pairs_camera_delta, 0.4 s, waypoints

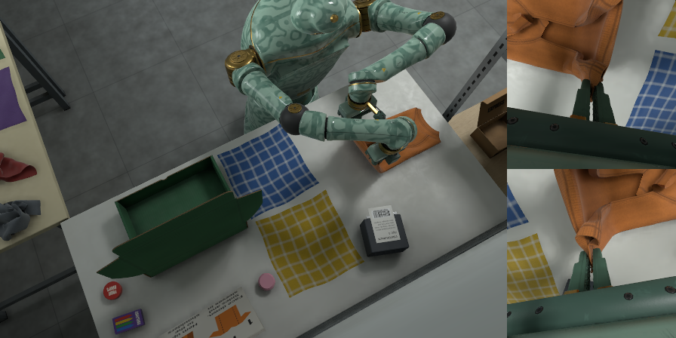R 393 -28 1348, -1 35 94, 89 -42 17, 6. L 329 -144 1398, 8 49 87, -89 42 -15, 6. Base. Camera 2210, -5 -37 -93

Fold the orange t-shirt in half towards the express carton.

R: position x=+30 y=-21 z=-6 rotation rx=-1.7 ry=-0.4 rz=+0.2 grip=+1 | L: position x=+32 y=-21 z=-6 rotation rx=-0.6 ry=-0.9 rz=+0.4 grip=+1 | base forward=+0 left=+0 turn_left=+0.0
